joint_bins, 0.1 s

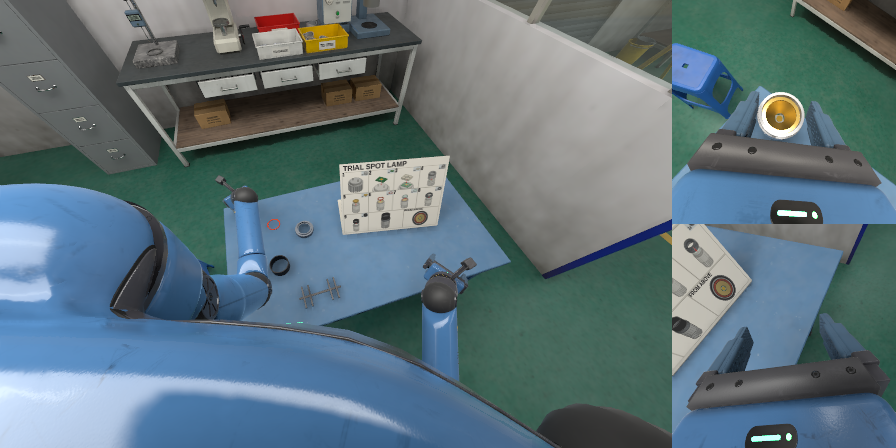R joints -12 -21 127 -29 -65 -143, 452 -237 160, 70 -30 -64, -39 -92 0, 94. L joints 33 13 84 -28 -55 -141, 520 607 112, 34 68 -65, 90 -43 1, 67. Torso joints 788. Base. Camera 95 22 849, 50 16 -85, 31 -95 0

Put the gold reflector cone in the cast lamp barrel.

128 128 128 128 128 128 255 128 128 128 128 128 128 181 128 128 128 128
